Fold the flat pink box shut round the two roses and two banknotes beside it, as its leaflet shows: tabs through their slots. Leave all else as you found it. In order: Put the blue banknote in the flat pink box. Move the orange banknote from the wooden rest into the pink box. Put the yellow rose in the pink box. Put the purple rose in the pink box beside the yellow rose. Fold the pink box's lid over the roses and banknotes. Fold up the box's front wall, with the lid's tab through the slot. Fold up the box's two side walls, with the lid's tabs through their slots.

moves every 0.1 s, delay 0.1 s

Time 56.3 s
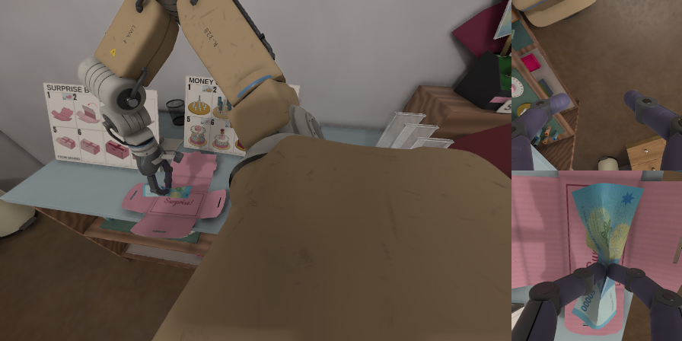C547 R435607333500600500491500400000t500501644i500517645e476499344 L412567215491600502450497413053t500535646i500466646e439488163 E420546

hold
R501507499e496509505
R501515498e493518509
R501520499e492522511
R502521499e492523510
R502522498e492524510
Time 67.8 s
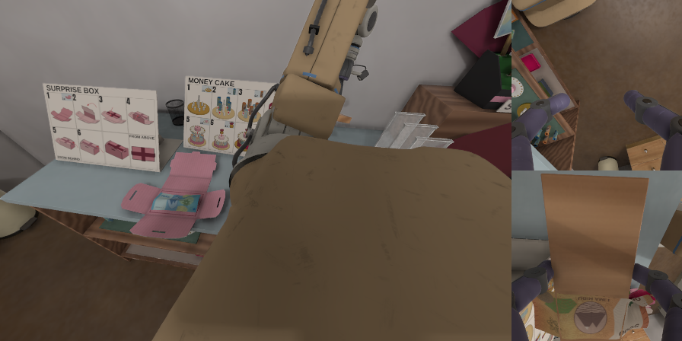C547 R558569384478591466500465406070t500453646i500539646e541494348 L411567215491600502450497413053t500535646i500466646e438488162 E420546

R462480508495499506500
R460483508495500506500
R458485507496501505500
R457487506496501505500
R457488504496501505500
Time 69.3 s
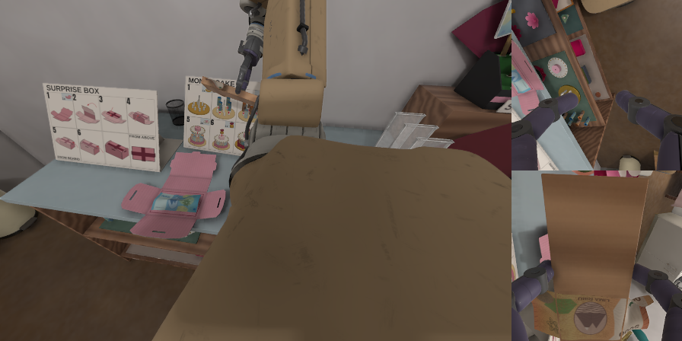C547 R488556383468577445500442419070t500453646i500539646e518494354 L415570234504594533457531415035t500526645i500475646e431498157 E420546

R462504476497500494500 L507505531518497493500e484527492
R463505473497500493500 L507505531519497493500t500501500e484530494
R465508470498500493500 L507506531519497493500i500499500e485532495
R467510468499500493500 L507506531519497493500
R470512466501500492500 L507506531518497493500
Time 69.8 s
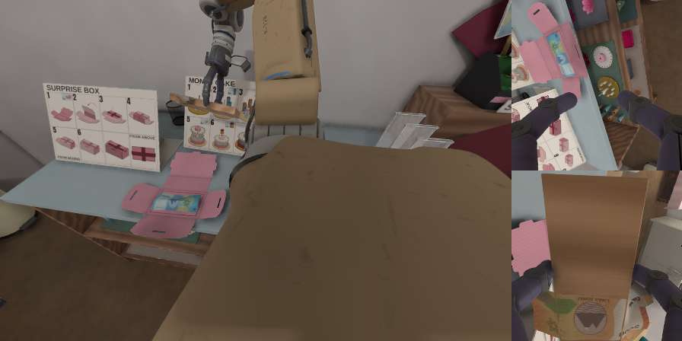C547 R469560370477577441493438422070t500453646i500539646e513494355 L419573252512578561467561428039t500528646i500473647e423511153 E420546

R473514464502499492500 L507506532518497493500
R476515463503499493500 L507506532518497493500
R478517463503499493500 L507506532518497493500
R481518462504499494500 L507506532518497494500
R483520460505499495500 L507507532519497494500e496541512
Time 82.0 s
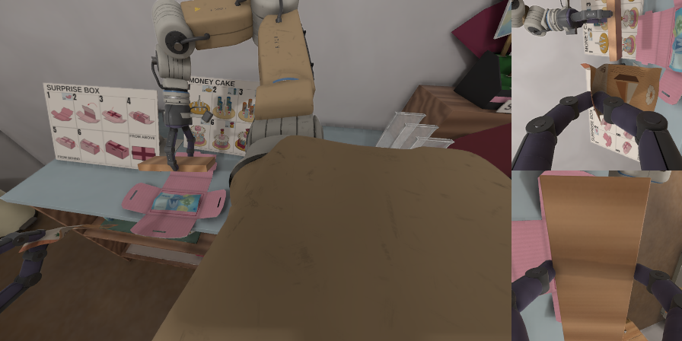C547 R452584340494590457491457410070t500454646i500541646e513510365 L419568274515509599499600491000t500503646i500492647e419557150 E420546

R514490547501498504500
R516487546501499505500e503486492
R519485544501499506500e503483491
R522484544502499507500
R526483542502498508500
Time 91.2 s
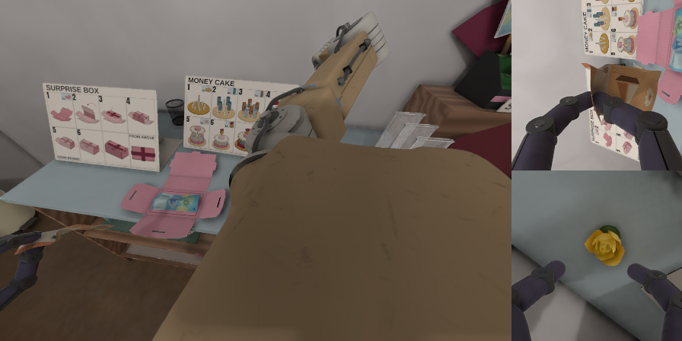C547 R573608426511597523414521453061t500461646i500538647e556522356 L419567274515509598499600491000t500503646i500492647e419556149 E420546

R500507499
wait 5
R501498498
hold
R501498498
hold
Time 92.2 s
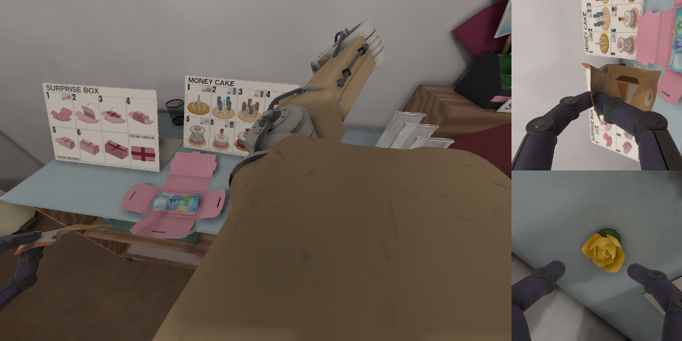C547 R573611426511597524415521453061t500461646i500538647e556525356 L419567274515509598499600491000t500503646i500492647e419556149 E420546

hold
R501508498
R500517497
R500522498
R500522498t500506500i500494500
R501517499t500512500i500488500
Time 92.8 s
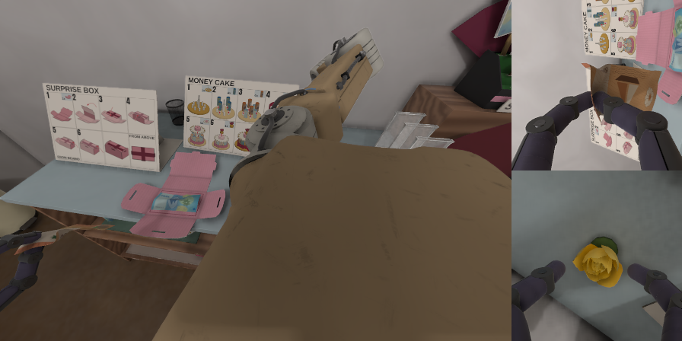C547 R573619425511597524415521452061t500461646i500538647e556528357 L419567274515509598499600491000t500503646i500492647e419556149 E420546

R501510498t500512500i500488500
R501504498t500512500i500488500
Rt500512500i500488500
Rt500512500i500488500
R500499499t500502499i500495498
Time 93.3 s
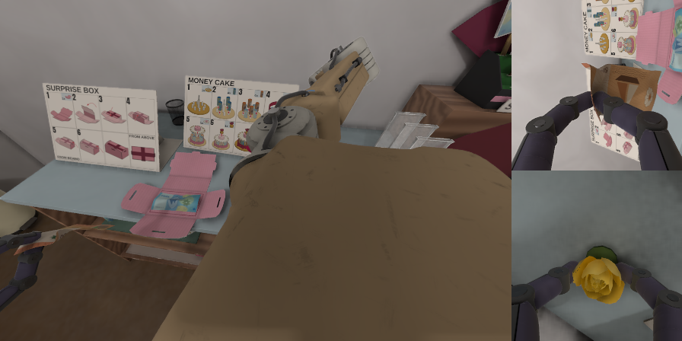C547 R573624425511597524415521452027t500479646i500522647e556532358 L419567274515509598499600491000t500503646i500492647e419556149 E420546

Rt500505498i500490497
Rt500506498i500490497
R501499499
hold
hold
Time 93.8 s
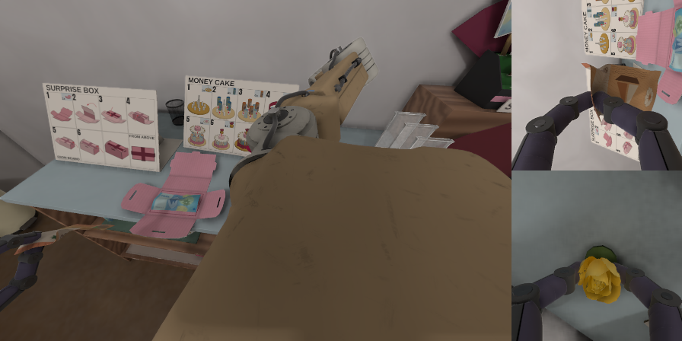C547 R573624425511597524415521452017t500483645i500517646e556532358 L419567274515509598499600491000t500503646i500492647e419556149 E420546

R500499498i500494498
hold
R501499498
R501500499
hold
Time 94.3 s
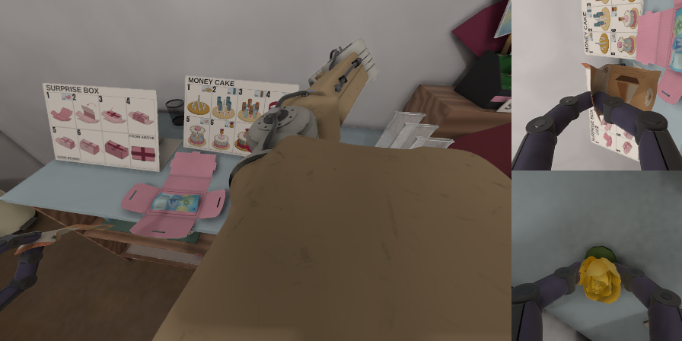C547 R573624425511597524415521452016t500484645i500517646e556532358 L419567274515509598499600491000t500503646i500492647e419556149 E420546

hold
hold
hold
R501497498
R501494498
R501489499
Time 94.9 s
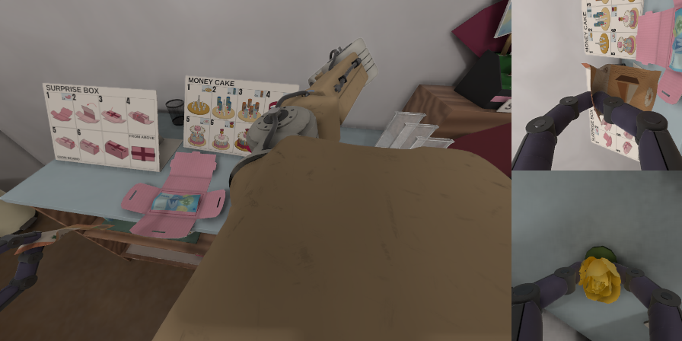C547 R573624425511597524415521452016t500484645i500517646e556532358 L419567274515509598499600491000t500503646i500492647e419556149 E420546

R500478499
R500468499
R501467498
R501474499
R501484499
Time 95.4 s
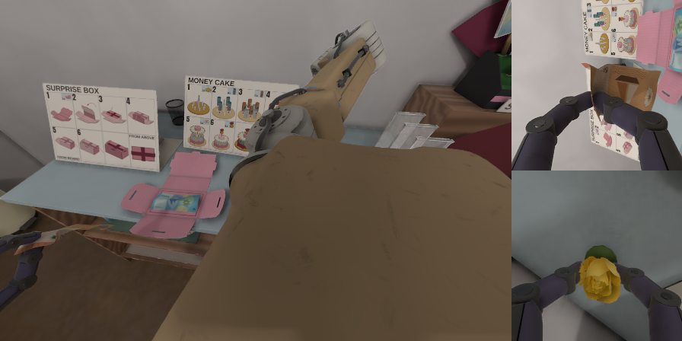C547 R573612425511596524415522453016t500484645i500517646e556525356 L419567274515509598499600491000t500503646i500492647e419556149 E420546

hold
hold
hold
R500492491498500501500 L499497490498500500500
R499485482497500502500e507491492 L496496482496500501500
R498478472495500502500 L494496476494500501500
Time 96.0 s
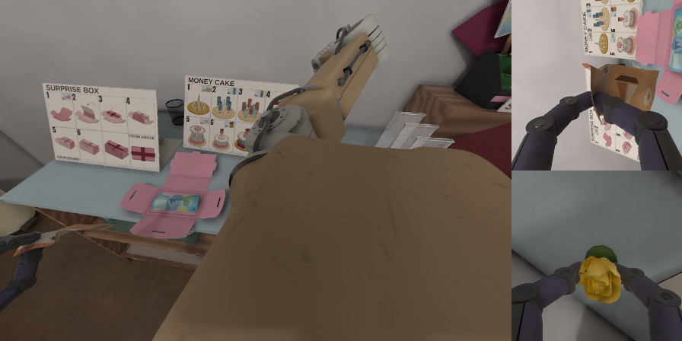C547 R573609424510597523415520452016t500484645i500516646e556522355 L418567273515510598499600490000t500503646i500492647e419556147 E420546

R497474466494499503500 L494496474493500501500
R497472464493499504500 L494496474493500501500
R495472464493499504500 L493496474492500501500e503477482
R491472465492499504500 L493496474492501501500
R485472467492499504500 L494495474492501501500
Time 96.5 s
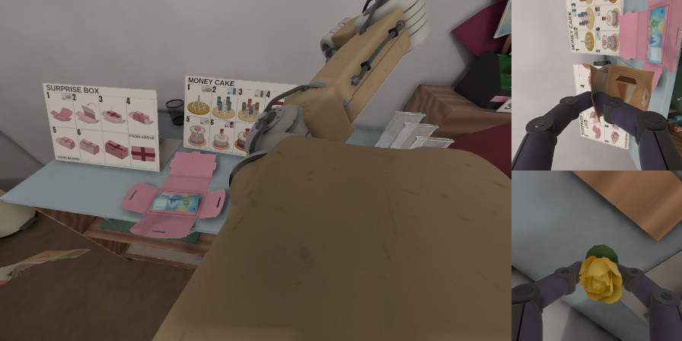C547 R571596408505599513414512450016t500484645i500517646e562511345 L415566260514522597497598478000t500503646i500492647e420547138 E420546

R475472471494500504500 L494495474493500501500
R466473476495500503500 L494496475493500501500
R457476482 L494496477493500501500
R451479488497500501500 L495497481494501501500
R449482492497500501500 L497498488
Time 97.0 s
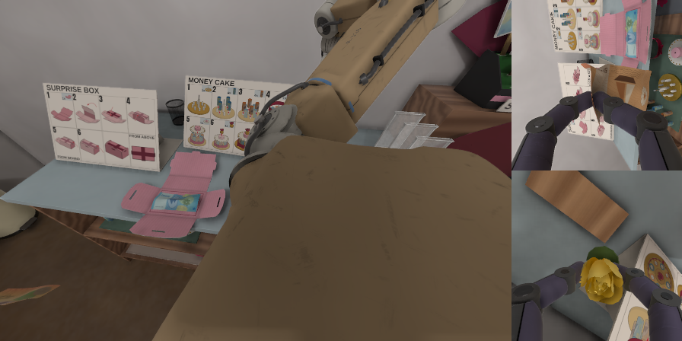C547 R556583395501600505414503448016t500484645i500516646e561501338 L411565248514534593495594466000t500503646i500492648e423539130 E420546

R448484494
R448485493498500501500e479486508
R448486491498500501500e478486507
R447487488499500502500e482491507
R447489487501500504500e488497506
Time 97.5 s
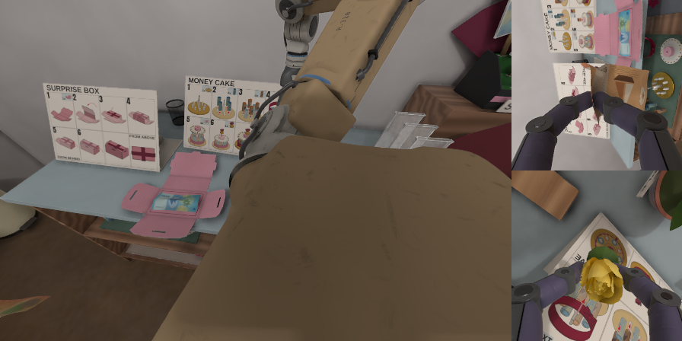C547 R529575391501600501414502448016t500484645i500516646e552494341 L410565245515537592495593463000t500503646i500492648e424537128 E420546

R449489485503500504500
R450491483504500505500
R449492481504500505500
R449494480504500505500
R450494480504500505500
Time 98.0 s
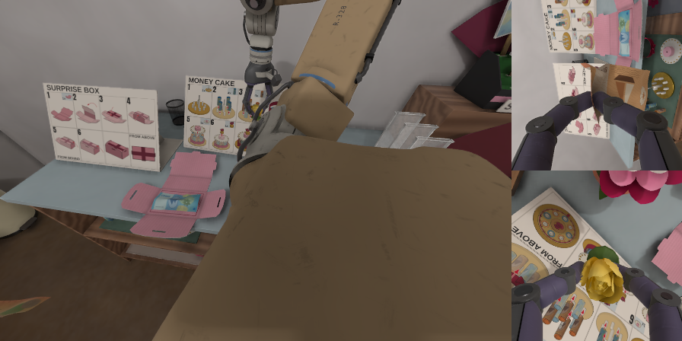C547 R502570384496600506414500448016t500484645i500516646e547493344 L411565245515537592495593463000t500503646i500492648e424537128 E420546

R450494480504500506500
R450495479504500506500
R451495479504500505500
R452495479504499505500
R455495481504499505500
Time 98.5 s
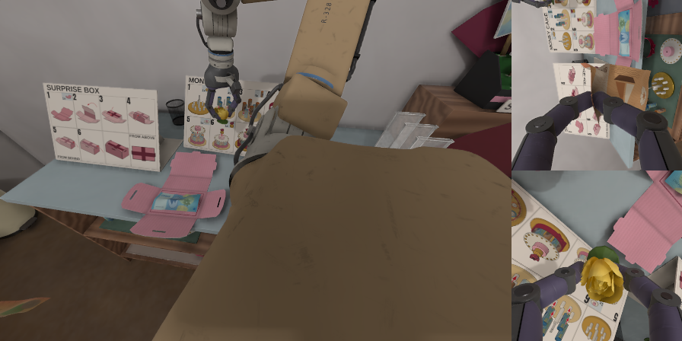C547 R475568373489598514414498448016t500484645i500516646e536491349 L411565245515537592495593463000t500503646i500492648e424537128 E420546

R465496485503500504500
R476496489502500503500
R488497494
L502498499
hold
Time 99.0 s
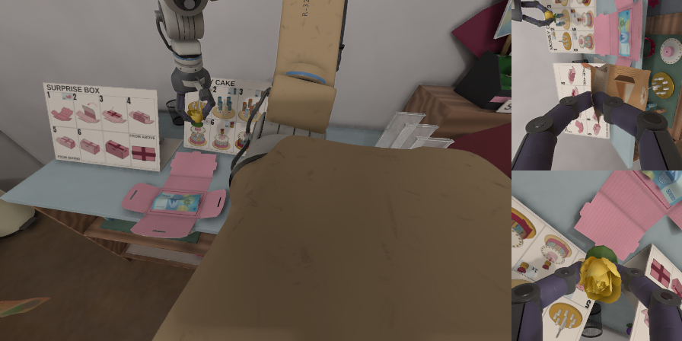C547 R459567367484597519415496448016t500484645i500516646e525488349 L411565245515537592495593463000t500503646i500492648e425537128 E420546

R501498499500500501500
R501498499
hold
R503500500499501500500
R508505502497504501500
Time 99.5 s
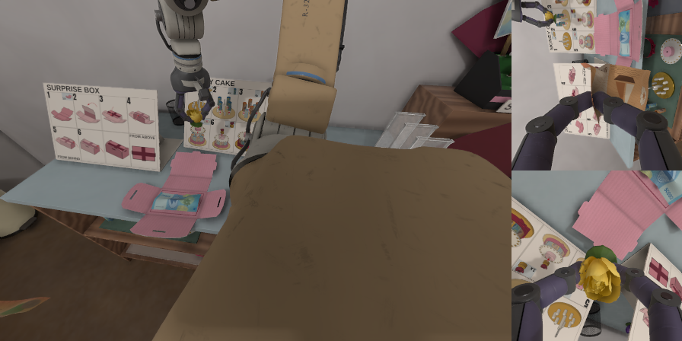C547 R459567367483597519415495448016t500484645i500516646e525488349 L411564245515537592495593463000t500503646i500492648e425537128 E420546

R513512502494507502500
R516521500491509503500
R514528494488509504500e515534524
R508532486487508504500e512543528
R500533478487505504500e506551529
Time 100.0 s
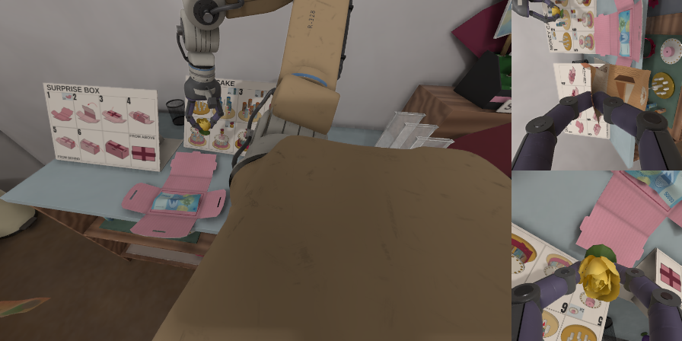C547 R464575367481598509410486459016t500484645i500516646e532498356 L411565245515537592495593464000t500503646i500492648e425537128 E420546

R495529473488502504500e500554526
R491524470489499504500e495555523
R489519470490497504500e490550518
R489516470491496503500e487541513
R488513469491495503500e486532509
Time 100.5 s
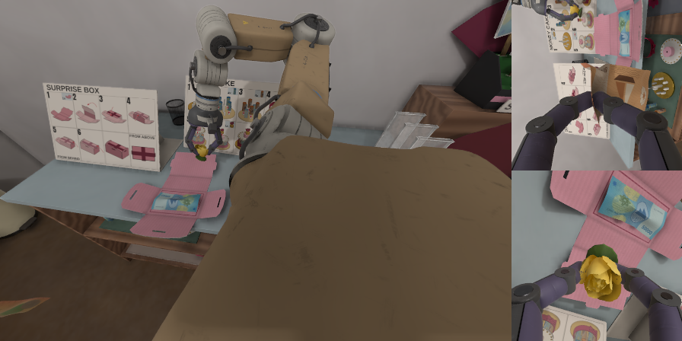C547 R460590353473596488410471467016t500484645i500516646e532525368 L411564245515537592495593463000t500503646i500492648e425537128 E420546

R486511466490494503500e484526507
R485509463490492503500e482520506
R486507462490491503500e481515504
R487504465490491503500e483511503
R489502469491491502500
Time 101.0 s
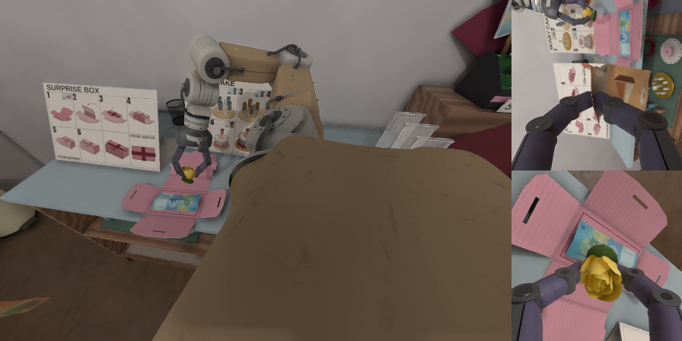C547 R453597335472591469416461462016t500484645i500516646e524537371 L411564245515537592495593463000t500503646i500492648e425537128 E420546

R492501475493492501500
R496500482495494501500
R498499490497497501500
hold
hold
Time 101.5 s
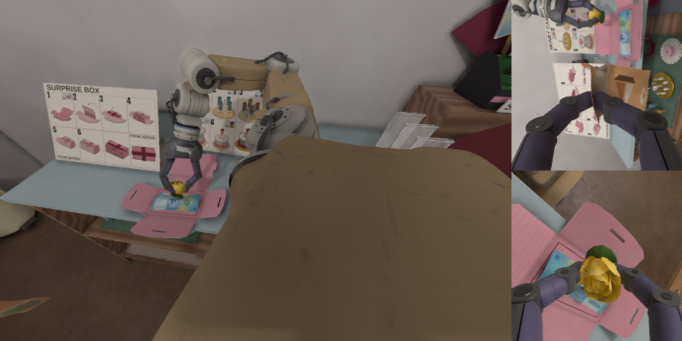C547 R449598324474586455422454457016t500484645i500516646e518541372 L411565245515537592495593463000t500503646i500492648e425537128 E420546

hold
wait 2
R501499497
R500499494501498500500
R498499490503497500500
R496499486504496499500e476506501
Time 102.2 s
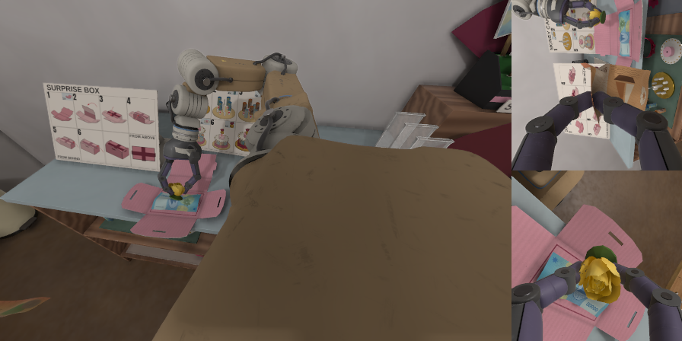C547 R449598322475586455423455456016t500484645i500516646e517541372 L411565245515537592495593463000t500503646i500492648e425537128 E420546

R495499481505494499500e470504499
R495498478507492499500e462500498
R495498474509490498500e455497493
R495498474510489498500e452489490
R496497474511487499500e453481486
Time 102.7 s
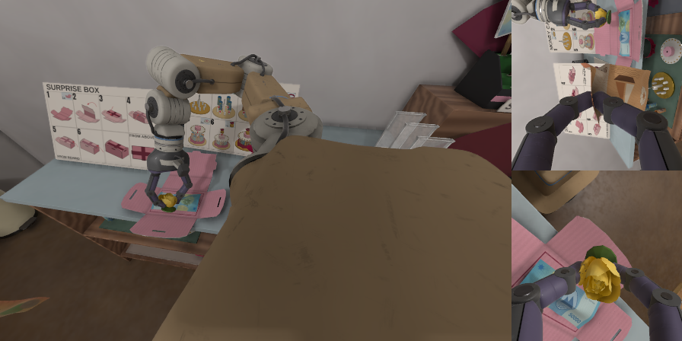C547 R446597312483591463429463441016t500484645i500516646e501541371 L411564245515537592495593463000t500503646i500492648e425536128 E420546

R497496476513486500500e454471482
R498497482514486500500e459465478
R498496491514487500500e469461478
R499495502514489501500e482458480
R499493512514491502500e493459483
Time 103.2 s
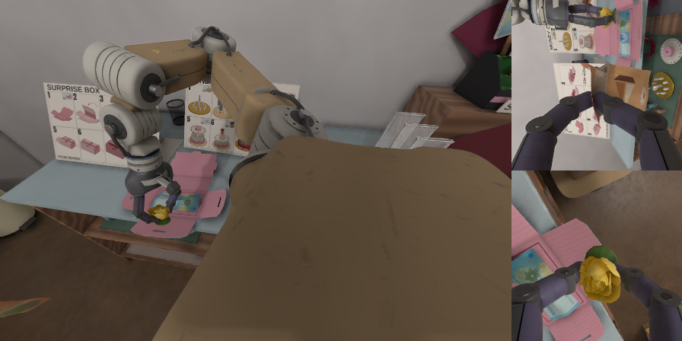C547 R444597305490598483446480418016t500484645i500516646e480527362 L411565245515537592495593464000t500503646i500492648e425537128 E420546

R499491520513494502500e501464487
R498490523511497502500e506470490
R498489523508499501500e509475493
R499490520506500501500e509482495
R500492514504501501500e507488497
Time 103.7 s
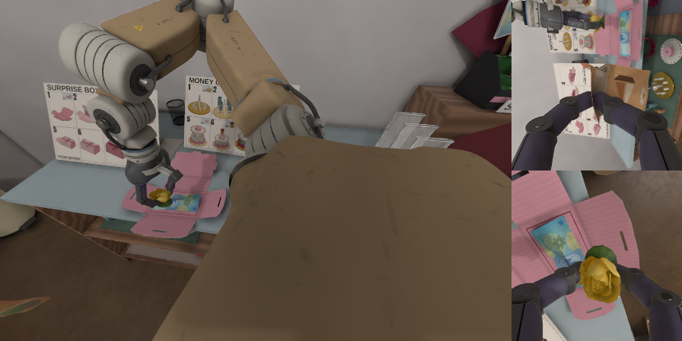C547 R443593316488599501453495412016t500484645i500516646e481509356 L411565245515537592495593464000t500503646i500492648e425537128 E420546

R501495508503501501500
hold
hold
hold
R501498499 B501501498
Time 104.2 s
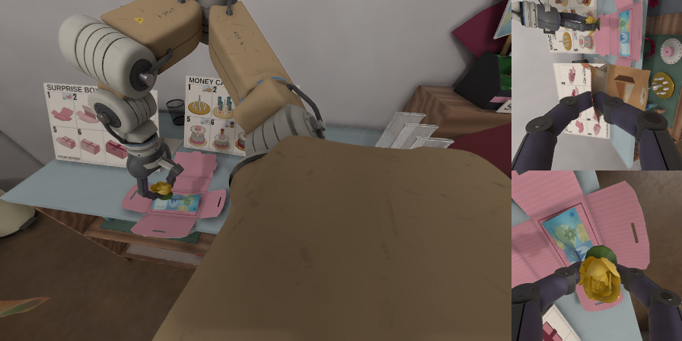C547 R443592319487599504452497412016t500484645i500516646e484506355 L411565245515537592495593464000t500503646i500492648e425537128 E420546

B502503493
B504505486
B506507479
B509510472
B511513465
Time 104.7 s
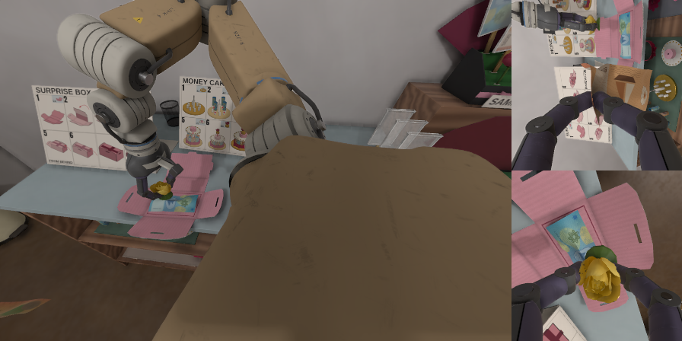C547 R442592319487599504452497412016t500484645i500516646e482506355 L411565245515537592495593463000t500503646i500492648e426537128 E420546

B513515458
B515517452
B518520446
B520522439
B521523435
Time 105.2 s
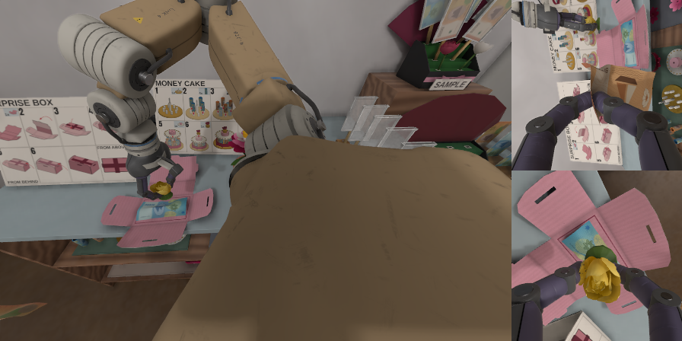C547 R442592319487599504452497412016t500484645i500516646e482506356 L411565245515537592495593463000t500503646i500492647e428537127 E420546

B523525430
B524526427
B525527422
B526528419
B527529417
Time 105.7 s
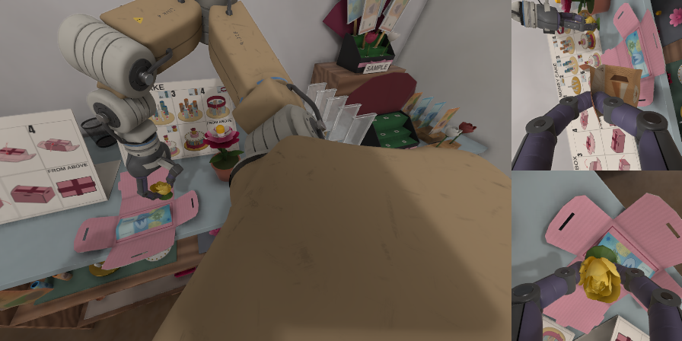C547 R443592319487599504452497412016t500484645i500516646e481506356 L411565245515537592495593463000t500503646i500492647e429537127 E420546

B528530415
B529531412
B529530414
B530531412
B529531412
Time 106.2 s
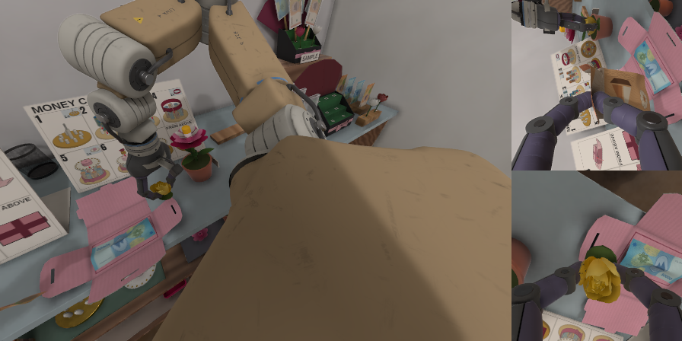C547 R442592319487599504452497412016t500484645i500516646e481506356 L411565245515537592495593463000t500503646i500492647e430537127 E420546

B528529415
B528530414
B526528419
B525527422
B525527424
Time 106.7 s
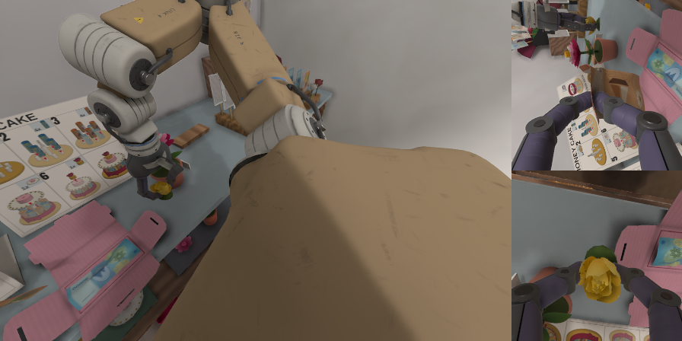C547 R443592319487599504452497412016t500484645i500516646e481506356 L411565245515537592495593464000t500503646i500492647e430537127 E420546

B524526429
B522523435
B520522438
B518520444
B516518449
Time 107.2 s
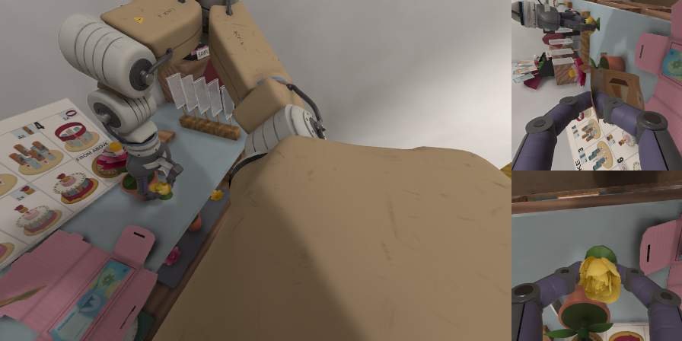C547 R443592319487599504452497412016t500484645i500516646e483506356 L411565245515537592495593463000t500503645i500492648e428537128 E420546

B514516454
B512514461
B510512469
B508509477
B505506483
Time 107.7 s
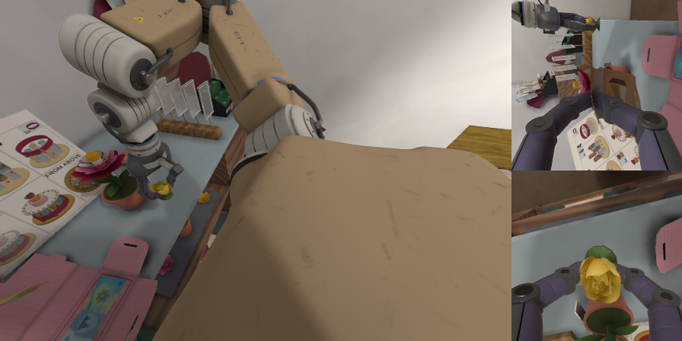C547 R443592319487599504452497412016t500484645i500516646e483506356 L411565245515537592495593463000t500503645i500492648e427537128 E420546

B503503490
hold
hold
hold
hold
